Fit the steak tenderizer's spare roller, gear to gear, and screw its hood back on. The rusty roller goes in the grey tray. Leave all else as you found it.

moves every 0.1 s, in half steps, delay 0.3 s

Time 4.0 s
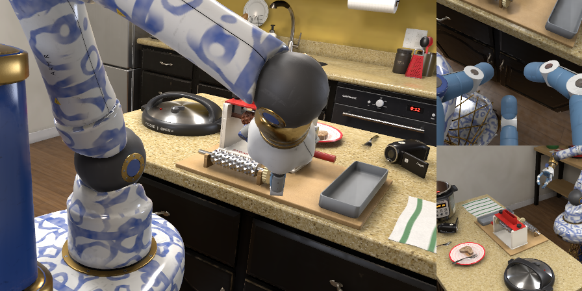C519 R528558414513560579585535460035t500474646i522513647m478513647e448491389

hold
hold
R503498502497498498500
R512492503491490489500e507492512
R523482508479478477500e515486524
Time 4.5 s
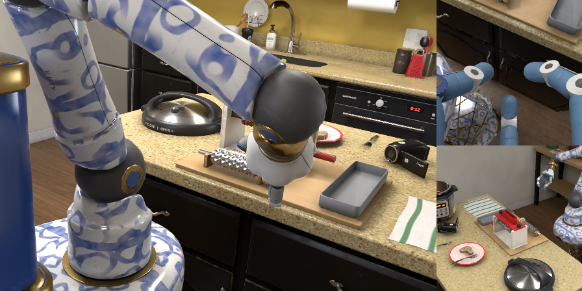C519 R528560414513560579585535460035t500474646i522513647m478513647e448494389

R535472516467464466500e522482539
R549462528457450457500e531478552
R561454543452434449500e538476562
R569448565447418446500e546476572
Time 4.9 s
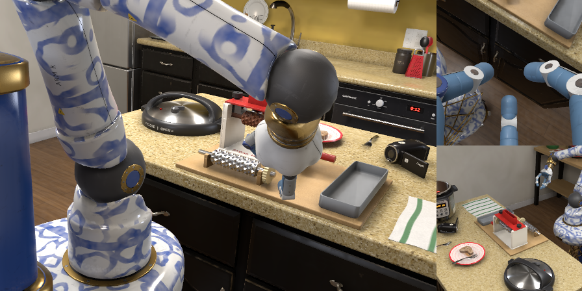C519 R532557416511570571594516470035t500474646i522513647m478513647e450491394

R574448590446404445500e551478582
R574454619447392446500e557484588
R571462646449382450500e560492590
R563474669453376455500
